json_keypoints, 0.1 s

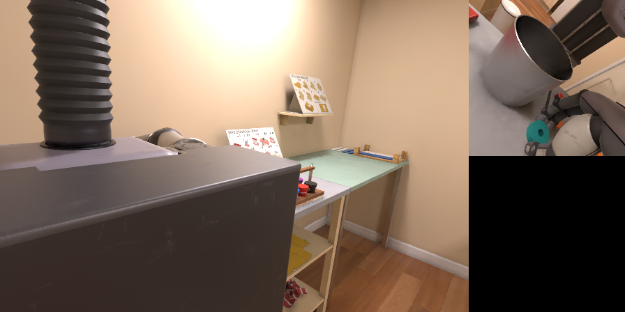R 463 -86 908, 1 0 -100, -97 25 -1, 22, tips 12 21 104, 20 56 105, 5 55 105, -8 34 50. Base. Camera -259 70 1317, 70 -67 -23, -68 -73 6
{"arm": {"points": [462.5, -85.8, 1027.6, 483.7, -91.3, 907.8, 443.2, -80.6, 907.4], "thumb": [12.4, 21.2, 104.3], "index": [20.2, 55.9, 105.3], "middle": [5.1, 55.3, 105.3], "ring": [-8.2, 34.1, 49.8]}, "base": [0.0, 0.0, 0.000]}

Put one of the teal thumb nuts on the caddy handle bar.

{"arm": {"points": [468.3, -112.7, 1084.9, 481.8, -118.0, 964.9, 456.4, -107.9, 964.8], "thumb": [13.5, 38.3, 99.2], "index": [18.2, 47.0, 102.3], "middle": [4.8, 46.8, 102.0], "ring": [-8.2, 34.1, 48.4]}, "base": [0.0, -0.1, 0.000]}
